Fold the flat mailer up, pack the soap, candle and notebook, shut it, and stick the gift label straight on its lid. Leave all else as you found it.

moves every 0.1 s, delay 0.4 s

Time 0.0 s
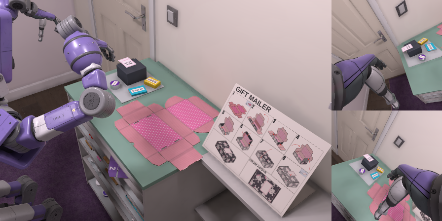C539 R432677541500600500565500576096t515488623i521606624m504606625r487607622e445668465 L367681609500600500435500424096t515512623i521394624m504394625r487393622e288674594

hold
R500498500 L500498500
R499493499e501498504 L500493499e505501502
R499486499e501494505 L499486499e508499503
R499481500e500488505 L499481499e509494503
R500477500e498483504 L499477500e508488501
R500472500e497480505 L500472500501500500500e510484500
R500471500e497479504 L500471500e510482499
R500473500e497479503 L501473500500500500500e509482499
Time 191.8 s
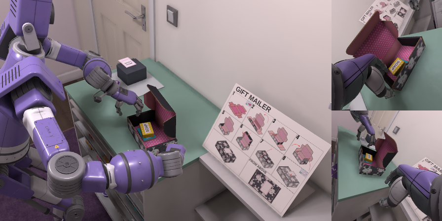C539 R507726449504598520519479596046t515516624i521578625m504577626r487577622e436670392 L458728528501599517400500505056t515489625i521417625m504418625r488418621e409701593

L489500544494516509500
L489499550495518505500
L489499555495520503500
L488500556496520503500
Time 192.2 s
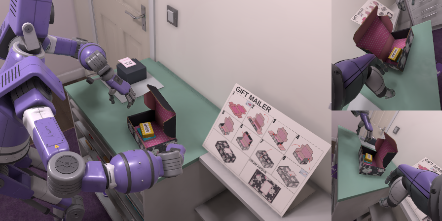C539 R507726449504598520519479596046t515516624i521578625m504577626r487577622e436670392 L450727543489599510405487527056t515489625i521417625m504418625r488418621e392693610

L488500557496520503500
L488501556496520501500
L487506555496518497500
L485512555496516492500
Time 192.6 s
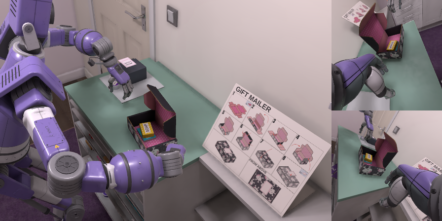C539 R506726449504598520519480596046t515516624i521578625m504577626r487577622e436670392 L446727563484599506416484552056t515489625i521417625m504418625r488418621e374683621

L484514552495513490500
L486513547496511490500
L491509533497508493500
L495506516499505496500
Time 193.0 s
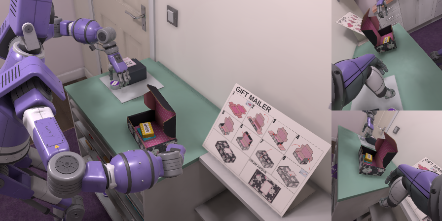C539 R507726449504598520519480596046t515516624i521578625m504577626r487577622e436670392 L440728586487599504432488572056t515489625i521417625m504418625r488418621e360675624

L499502505
hold
hold
hold
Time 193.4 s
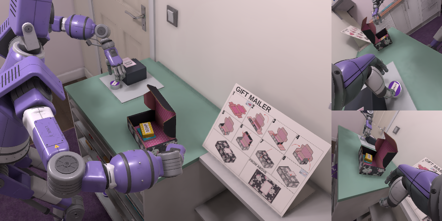C539 R506726449504598520519480596046t515516624i521578625m504577626r487577622e436670392 L436733603500600499442500581056t515489625i521417625m504418625r488418621e353672624

L499515501t500502500i500499500m500498500r499498500
L499529502
L499532502
L500524501
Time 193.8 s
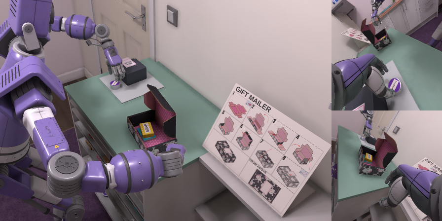C539 R507726449504598520519480596046t515516624i521578625m504577626r487577622e436670392 L436733603500600500442500582056t515489625i521417625m504418625r488418621e353672624

L500516500e505503500
L500511499e503501500
hold
L500502500
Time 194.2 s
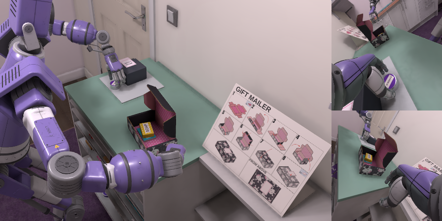C539 R507726450504598520519480596046t515516624i521578625m504577626r487577622e436670392 L436744604500600500443500582059t515490625i521417625m504416625r487416621e354677623

hold
hold
L500499500t500497500i500503500m500503500r500503500
Lt500495500i500506500m500505500r500505500
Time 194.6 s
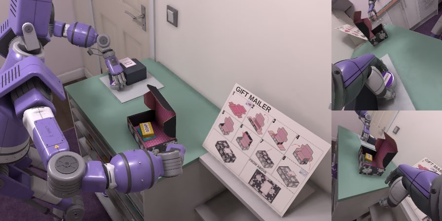C539 R507726449504598520519480596046t515516624i521578625m504577626r487577622e436670392 L436747604500600500442500582059t515490625i521416625m504416625r487416621e355677623

L500499500m500505500
Lt500496500i500505500m500505500r500505500
Lt500496500i500505500m500505500r500505500
Lt500496500m500505500r500505500
L500501500t500501500i500499500m500505500r500505500
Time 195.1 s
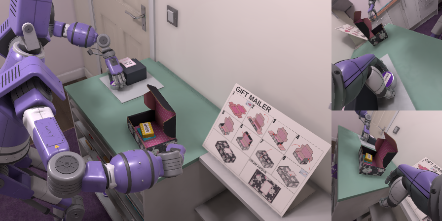C539 R507726449504598520519480596046t515516624i521578625m504577626r487577622e436670392 L436747604500600500442500582051t515487625i521421625m504420625r487420621e355677623

L500500500t500496499i500501500m500501499r500505500
L500498500t501489498i500505499m500502499
L500494500t501481497i500509499m500503499
L500487500i500510499m501505499
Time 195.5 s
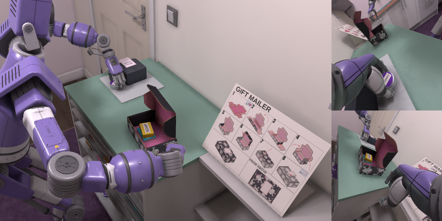C539 R507726449504598520519480596046t515516624i521578625m504577626r487577622e436670392 L436747604500600500442500582047t515486625i521424625m504425626r487425622e355677623

L500480500t501483498i500511499m501507499r500501500
L500473500i499512498
L500471500t501483497
L500478500m500507498
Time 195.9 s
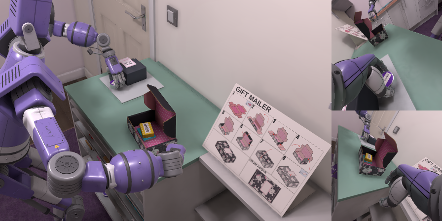C539 R507726449504598520519480596046t515516624i521578625m504577626r487577622e436670392 L436744604500600500443500582045t515483624i521423625m504424625r487429621e354676624

L500489500
hold
hold
hold
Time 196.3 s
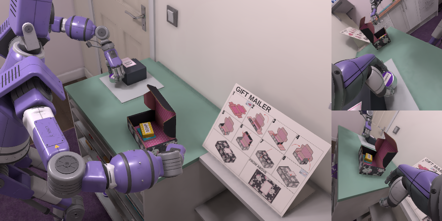C539 R507726449504598520519480596046t515516624i521578625m504577626r487577622e436670392 L436734604500600500443500582044t515484624i521424625m504425626r487430621e352672624

L506494479500493500500
L511488459500486500500
L514484447500483500500
L514485447500483501500
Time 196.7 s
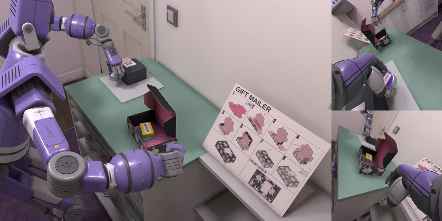C539 R507726449504598520519480596046t515516624i521578625m504577626r487577622e436670392 L436733604500600500442500582044t515484624i521424625m504425625r487430621e352672624

L515490448499485506500
L515496449498487512500e543523495
L516500448498488514500
L515500449499487511500
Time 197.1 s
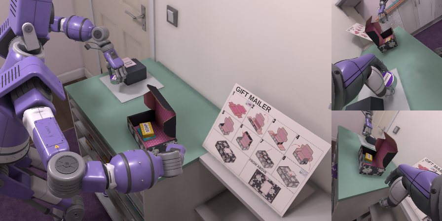C539 R506726449504598520519480596046t515516624i521578625m504577626r487577622e436670392 L441728586499600501427499568044t515484624i521424625m504425625r487430621e355673624

L513500448499485506500
L512500449500483502500
L512501452501482497500
L512500457503482493500
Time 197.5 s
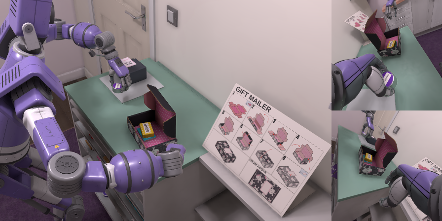C539 R507726449504598520519480596046t515516624i521578625m504577626r487577622e436670392 L446727564483599497417487554044t515484624i521424625m504425625r487430621e374683621

L511500461504483490500
L512500463504484490500
L515500462503487491500e536518466
L519501459503490493500e539515461
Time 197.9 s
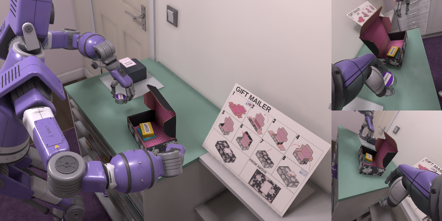C539 R507726449504598520519480596046t515516624i521578625m504577626r487577622e436670392 L452728545486599495406489532044t515484624i521424625m504425625r487430621e389692613

L525502457e539510458
L529503456501498499500e537506457
L531503456e534502457
L533503458e530499458
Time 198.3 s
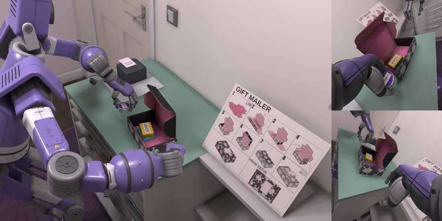C539 R506726449504598520519480596046t515516624i521578625m504577626r487577622e436670392 L458728529499600499401499514044t515484624i521424625m504425625r487430621e403700599

L538503462e526496461
L541504467e523493463
L537508474
L528514482
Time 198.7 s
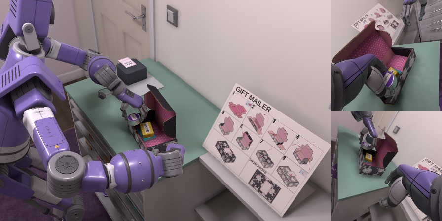C539 R507726449504598520519480596046t515516624i521578625m504577626r487577622e436670392 L473729510499600500401499512044t515484624i521424625m504425625r487430621e417701582

L517522491
L508529498
L503532502
L501531503
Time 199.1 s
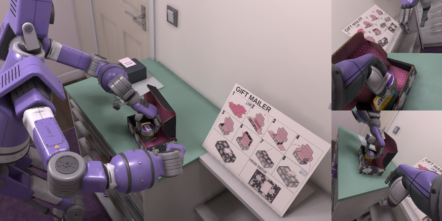C539 R507726449504598520519480596046t515516624i521578625m504577626r487577622e436670392 L485732500499600500401499512044t515484624i521424625m504425625r487430621e425699568

L501524502
L500514501
L500505500
hold
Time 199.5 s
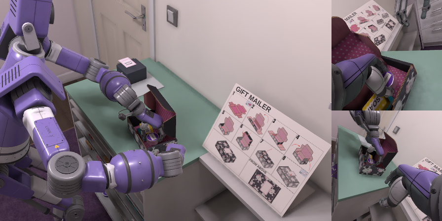C539 R507726449504598520519480596046t515516624i521578625m504577626r487577622e436670392 L488744500500600500401500512044t515484624i521424625m504425625r487430621e422704566

hold
L500501500t500491499i500505499m500503499
Lt500499500i500501500m500501500
Lt500501500i500499500m500499500r500499500
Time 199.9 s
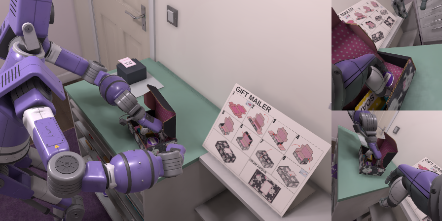C539 R507726449504598520519480596046t515516624i521578625m504577626r487577622e436670392 L488748500500600500401500512044t515484624i521424625m504425625r487430621e421705566

Lt500501500i500498500m500498500r500498500
Lt500502500i500498500m500497500r500497500
Lt500502500i500497500m500497500r500496500
Lt500503500i500497500m500497500r500496500
Lt500502500i500498500m500497500r500493500
Lt500501500r500493500
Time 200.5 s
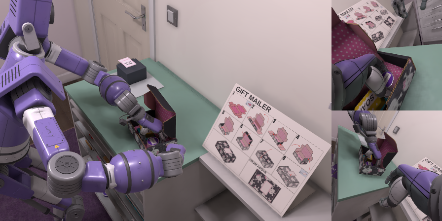C539 R507726449504598520519480596046t515516624i521578625m504577626r487577622e436670392 L488748500500600500401500512050t515487624i521422625m504422625r487428621e421705566

Lt500499500
hold
L500499500
hold
L500499500
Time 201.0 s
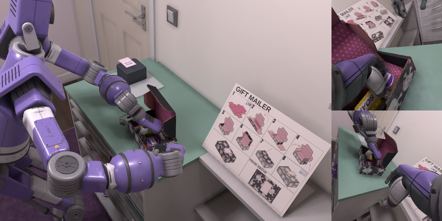C539 R507726449504598520519480596046t515516624i521578625m504577626r487577622e436670392 L488748500500600500401500512054t515489624i521419625m503419625r487420622e421705566

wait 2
L501489499e505493502
L502477498
L500471498
L498472498
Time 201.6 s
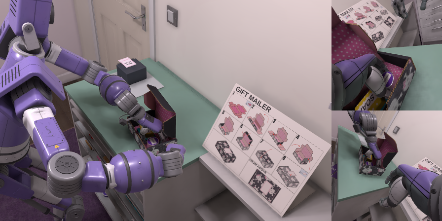C539 R507726449504598520519480596046t515516624i521578625m504577626r487577622e436670392 L488748500500600500401500512054t515488624i521419625m503419625r487419621e421705566

L498471499
L496473501
L485481510
L471491520e489503527
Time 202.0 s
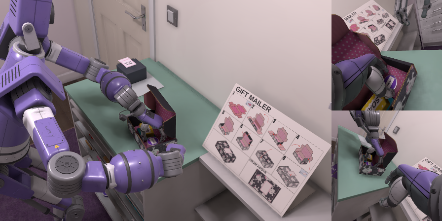C539 R507726449504598520519480596046t515516624i521578625m504577626r487577622e436670392 L488739499500600500401500512054t515488624i521419625m503419625r487419621e424701566

L463497527e483506533
L462498527e481506532
L475499517
L489500507
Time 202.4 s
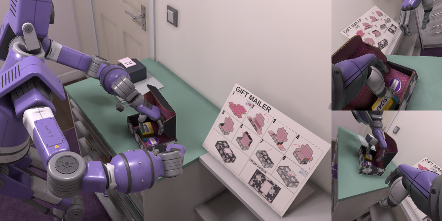C539 R507726449504598520519480596046t515516624i521578625m504577626r487577622e436670392 L484730502500600500401500512054t515488624i521419625m503419625r487419621e423700571

hold
hold
hold
hold
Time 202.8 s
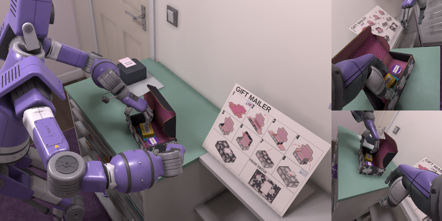C539 R506726450504598520519480596046t515516624i521578625m504577626r487577622e436670392 L471729510501600500401501512054t515488624i521419625m503419625r487419621e418702580

Rt500505500i500495500m500495500r500495500 L488499519t500505500i500494500m501495500r500494500
L475497537t500511500i500489500m501489500r500489500
Rt500505500m500494500r500495500 L467497549t500516500i500485500m500484500r500485500
Rt500504500i500495500m500494500r500495500 L469496548499499500500t500516500i500486501m500483500r500483500e463493545
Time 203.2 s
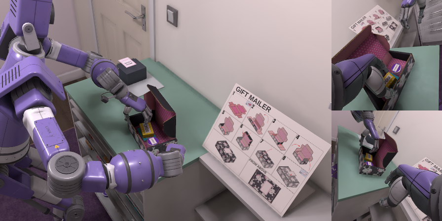C539 R507726449504598520519480596046t515516624i521578625m504577626r487577622e436670392 L471729510500600500401500512054t515488624i521419625m503419625r487419621e418702580

Rt500504500m500494500r500495500 L481491543495496500500t500513499i500487500m500487500
Rt500504500i500496500m500494500r500495500 L495484536490492501500r500492500
Rt500504500i500495500m500494500r500495500 L504479532486489501500
Rt500504500m500494500r500495500 L508478531485488500500
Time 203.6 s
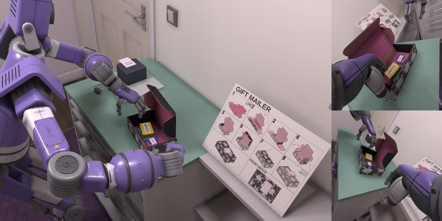C539 R506726450504598520519480596035t515522624i521572625m504571626r487572622e436670392 L460728527501600499401501512085t515503625i521404626m504403626r487403622e405701596

Rt500505500i500495500m500494500r500495500 L510478531485487500500i500499500
Rt500505500i500495500m500494500r500495500 L512478530484487500500
Rt500505500i500495500m500494500r500495500 L520480528484487500500
Rt500505500i500495500m500494500r500495500 L530482526484487500500
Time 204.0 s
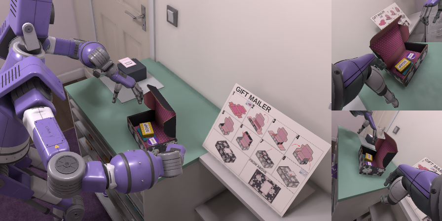C539 R507726449504598520519480596024t515526624i521566625m504563626r487565622e436670392 L460720540502598482400501498096t515510624i521397625m504396626r487395622e393697608

Rt500505500i500495500m500494500r500495500 L541485523484487500500e507496499
Rt500505500i500495500m500494500r500495500 L546487520485487499500
Rt500505500i500495500r500495500 L549487519485487499500
Rt500505500i500495500r500495500 L549488517485488499500
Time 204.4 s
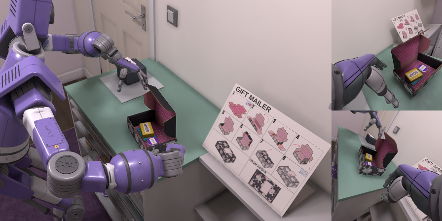C539 R506726449504598520519480596012t515532625i521561625m504556626r487559622e436670392 L468711551507592461402498480096t515510624i521396625m504396626r487395622e388694612

Rt500505500i500495500 L549491509487490499500
Rt500505500i500496500 L548496499491492499500
Rt500508497i500495498m500498498 L547501484495495500500
Rt502518493i499489496m500495497 L544506471
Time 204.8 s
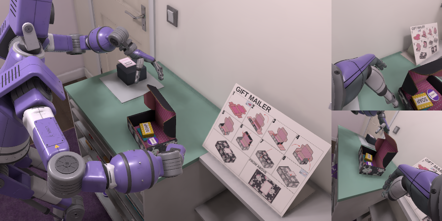C539 R507726449504598520519480596000t515538625i521555626m504550626r487553622e436670392 L488705559515581444407493464096t515510624i521396625m504396626r487395622e395694609

Rt502519492i499489495 L536508457
R497499501t501511496i499492497m501498499 L527508449e530499468
R480495507503497501500t501501499i500498499m501500500 L521507444
R463492514505495502500 L516506447
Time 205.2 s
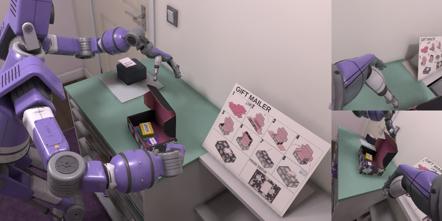C539 R507726449504598520519480596000t515543624i521552625m504549625r487551622e436670392 L507705554519576437410488458096t515510624i521396625m504396626r487395622e409694598

R452489519506493502500i501498499 L501505461500500500500
R450489520506493503500t500502499 L486504478500500502500
R450488520506493503500 L479505490498499504500
R452489520506493503500 L480507491497500506500
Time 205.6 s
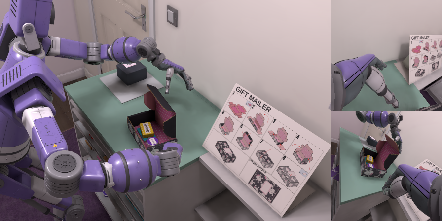C539 R499725452502597523516477596000t515542624i521552626m504549625r487551622e433664389 L517708533519576438410489458096t515510624i521396625m504396626r487395622e421694585

R457490526507493503500 L479512490496500509500t500501500
R463492533507493503500 L477515489495500510500
R469493540506493503500 L477521489494500512500t500502499
R472494544505494502500t500503499 L477525489494501514500t499503499e494508500
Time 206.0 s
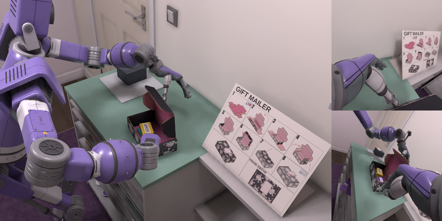C539 R479720461496595530508470595000t515542623i522552625m504549625r487551622e428649387 L510710526516575436411483458096t515509624i521396625m504396626r487395622e419697583

R473495546505494502500 L479527490494501515500
R473494547505494502500 L482526492494500514500
R474494546505494502500i499497499 L486524494494500513500t497502499
R476495545506494502500 L489521495494500513500
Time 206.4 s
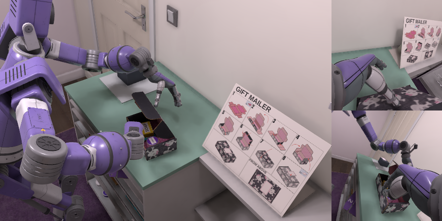C539 R465717476490592537501463593000t515542623i522552625m504549625r487551622e428651387 L500717521504572430415465460096t517510624i521396625m504396626r487395622e417701583

R493498539504496502500 L494513497496500508500t496501500
R509500530502498501500 Lt496500500
R513501518501499501500e514523515
R507501508 Lt496499500
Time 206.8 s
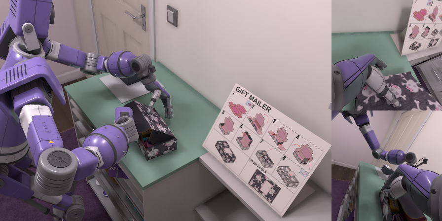C539 R454715495484589543494456590000t515542623i521552625m504549625r487551622e433668390 L494727519490564424424446464096t517511623i521396625m504396626r487395622e415704581

R503500502 Lt496499500
L500500500500501500500
Lt496500500
hold
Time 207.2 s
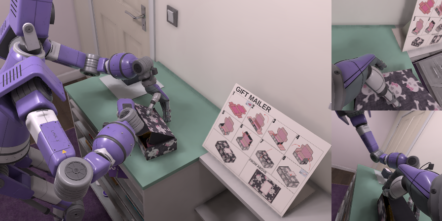C539 R457715504481588544492454588000t515542623i521552625m504549625r487551622e439679396 L493728518489563423426443465096t516511623i521396625m504396626r487395622e415704581

hold
hold
hold
R500500499
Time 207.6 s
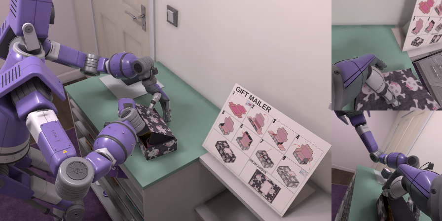C539 R457715504481588544492454588000t515542623i521552625m504549625r487551622e439679396 L493728518488563423426443465096t515510624i521396625m504396626r487395622e416704581

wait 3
R500508499500499500500 L498500500500499500500
R499515499501499499500 L497500500500498500500
R499517499502500497500
R500514500502501494500 L499500499
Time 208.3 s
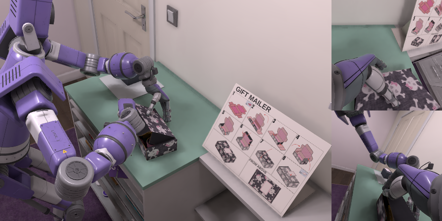C539 R457715504481588544492454588000t515542623i521552625m504549625r487551622e438679396 L493728518488563423426443465096t515510624i521396625m504396626r487395622e416704581

R502512501502502493500 Lt499501500
R503511502503502493500 Lt500501500
R504512502503502493500 Lt501501500
R505511503503503493500 Lt502500500
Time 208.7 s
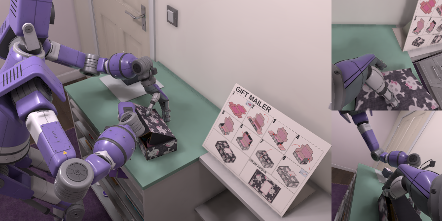C539 R457720503484587546491453588000t515542623i521552625m504549625r487551622e437681396 L493728518489563423426443464096t513510623i521396625m504396626r487395622e415705581

R505511503503503493500
R506510503504502493500
R507510504504502494500 Lt501500500
R507509504503502494500
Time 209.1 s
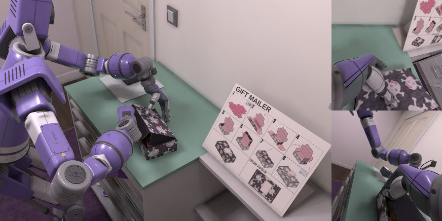C539 R459725504494587549488450586000t515542623i521552625m504549625r487552622e435683395 L492728518489563423426443464096t513511623i521396625m504396626r487395622e415705581

R505506503502502496500
hold
hold
Lr501501500
